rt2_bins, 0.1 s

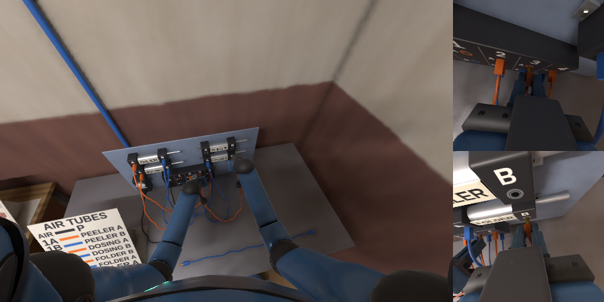R 627 -10 977, 63 18 -76, 26 -96 -1, 16. L 579 166 876, 65 0 -76, 23 -95 20, 16. Base. Camera 107 4 1722, 62 3 -78, 4 -100 0

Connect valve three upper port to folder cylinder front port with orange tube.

0 130 128 128 128 128 128 254 131 129 128 128 128 128 254 128 128 128
